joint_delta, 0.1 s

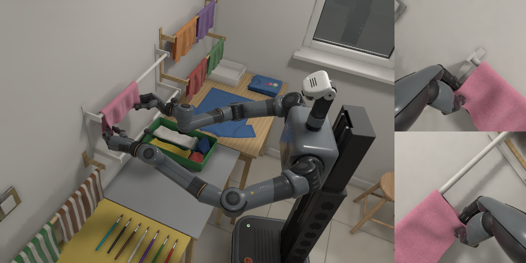R joints 57 24 -41 77 -24 -61 155, 807 -78 411, 90 42 -11, 42 -90 8, 0, tips 17 42 122, 24 56 123, 6 50 125, -13 49 121. L joints 67 40 -54 62 15 -9 141, 861 100 418, 51 -85 -11, -86 -50 -9, 0, tips 17 -45 121, 25 -59 125, 6 -56 124, -13 -51 121. Torso joints 618. Base. Camera 465 1039 1346, 4 -73 -68, -99 -12 7

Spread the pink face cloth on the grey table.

R500493524556564432435500t504527486i499487494m500489494r500501500 L559594389592620450514500t504476488i498521491m500508496r500500500 B500500500
